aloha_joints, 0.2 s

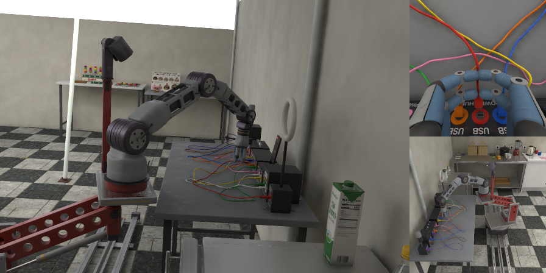R joints -30 58 63 3 62 -46, 900 363 846, -7 1 -100, 27 96 -1, 0, tips 18 -5 131, 18 6 131, -18 9 130, -18 -8 130. Torso joints 389. Base. Camera 121 -1531 1420, 29 93 -21, 96 -28 7
[-0.521, 1.013, 1.107, 0.051, 1.074, -0.803, 0.00, 0.018, -0.005, 0.131, 0.018, 0.006, 0.131, -0.018, 0.009, 0.130, -0.018, -0.008, 0.130, 0.389, 0.000, 0.000, 0.000]

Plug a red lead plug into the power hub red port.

[-0.525, 1.014, 1.104, 0.040, 1.072, -0.790, 0.00, 0.018, 0.020, 0.106, 0.018, -0.030, 0.093, -0.018, -0.026, 0.094, -0.018, 0.027, 0.093, 0.389, 0.000, 0.000, 0.000]
